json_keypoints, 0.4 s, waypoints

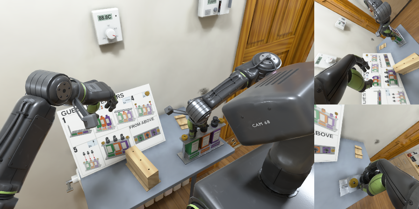R 403 -109 1046, 0 0 -100, 74 -67 0, 26, tips 17 26 124, 24 67 125, 5 67 124, -11 43 56, -22 42 51. L 442 224 1268, 43 0 -90, -30 94 -14, 31, tips 15 -24 124, 24 -70 125, 6 -70 125, -10 -40 66, -21 -39 60. Base. Camera -63 295 1625, 73 -37 -58, -48 -87 -4
{"right": {"points": [402.9, -109.6, 1166.4, 385.6, -93.9, 1046.5, 419.4, -124.8, 1046.3], "thumb": [17.3, 26.0, 124.0], "index": [23.5, 67.1, 124.6], "middle": [4.7, 66.6, 124.5], "ring": [-10.6, 42.6, 55.8], "little": [-22.0, 42.0, 51.1]}, "left": {"points": [389.9, 223.2, 1376.6, 434.1, 247.8, 1264.8, 449.4, 199.6, 1271.9], "thumb": [15.4, -23.9, 123.9], "index": [23.7, -70.3, 125.1], "middle": [6.3, -69.6, 125.2], "ring": [-9.7, -39.8, 66.4], "little": [-21.3, -38.9, 59.6]}, "base": [0.0, 0.0, 0.000]}

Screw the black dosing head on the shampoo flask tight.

{"right": {"points": [403.2, -109.5, 1171.8, 377.9, -87.3, 1052.0, 426.9, -131.4, 1051.6], "thumb": [16.5, 15.7, 123.9], "index": [23.5, 76.4, 125.3], "middle": [4.9, 76.8, 125.4], "ring": [-10.5, 41.1, 61.7], "little": [-21.4, 40.2, 55.3]}, "left": {"points": [390.7, 223.0, 1376.2, 434.7, 248.0, 1264.4, 450.2, 199.3, 1271.4], "thumb": [15.2, -23.7, 123.9], "index": [23.1, -70.0, 125.2], "middle": [6.3, -69.4, 125.1], "ring": [-9.7, -39.7, 66.4], "little": [-21.3, -39.8, 58.9]}, "base": [-0.1, -0.1, 0.000]}
